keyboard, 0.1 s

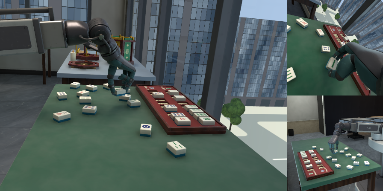R -67 236 868, -1 100 0, 71 1 70, 38, tips 15 18 122, 24 71 123, 6 71 123, -8 28 68, -16 30 60. Base. Camera 306, 2 28 96, 100 -9 0

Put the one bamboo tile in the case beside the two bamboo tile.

> d17 r2 w15 e2 x15
